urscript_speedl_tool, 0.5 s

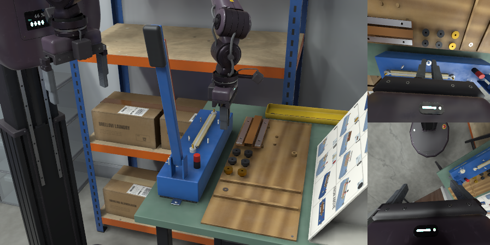R -232 352 843, 0 100 0, 72 0 69, 110. L 98 568 1079, 0 100 0, -31 0 -95, 14. Base. Camera 676, -1 46 89, 100 3 0

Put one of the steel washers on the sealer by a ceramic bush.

speedl(in_tool([0.000, -0.001, 0.000, 0.00, 0.00, 0.00]), a=5) # right
rq_move(0) # right
speedl(in_tool([-0.113, -0.235, 0.000, 0.00, 0.00, 0.00]), a=5) # left
rq_move(230) # left
set_base([0.000, 0.000, 0.000])
